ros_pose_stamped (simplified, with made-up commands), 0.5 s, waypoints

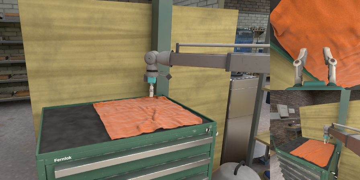R 876 446 1011, 0 0 -100, -73 69 0, 33. Camera 56 1113 1306, 80 -55 -25, -56 -83 0
pose: {position: {x: 0.8763, y: 0.4459, z: 1.0107}, orientation: {x: -0.395, y: 0.919, z: -0.001, w: 0.000}}
gripper: {position: 0.0328}

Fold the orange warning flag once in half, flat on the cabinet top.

pose: {position: {x: 0.9255, y: 0.3688, z: 1.0107}, orientation: {x: -0.495, y: 0.869, z: -0.001, w: 0.001}}
gripper: {position: 0.0335}
